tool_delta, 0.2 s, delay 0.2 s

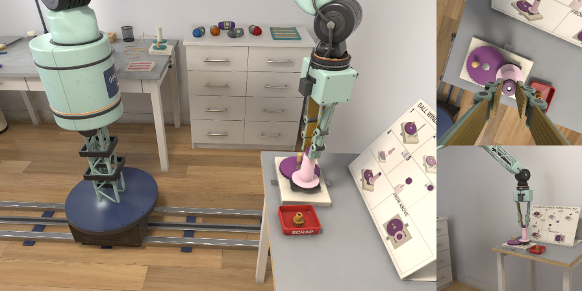R 261 502 707, 0 100 0, 20 0 -98, 28. Camera 1457, 0 58 82, 100 0 0

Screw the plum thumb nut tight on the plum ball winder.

R500500500500500575472
